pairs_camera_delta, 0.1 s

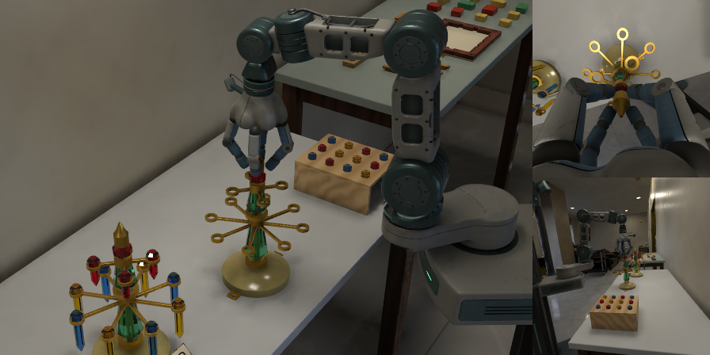R -17 -32 1652, -2 85 53, 99 9 -11, 31, tips 0 -25 157, 25 0 157, 0 25 156, -25 0 157. Base. Camera 1142, 2 -85 -53

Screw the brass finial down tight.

position x=+0 y=+0 z=+0 rotation rx=+0.2 ry=-9.7 rz=-6.1 grip=+3 thumb thumb_x=+0 thumb_y=-1 thumb_z=+1 index index_x=+1 index_y=+0 index_z=+1 middle middle_x=+0 middle_y=+2 middle_z=+1 ring ring_x=-2 ring_y=+0 ring_z=+1
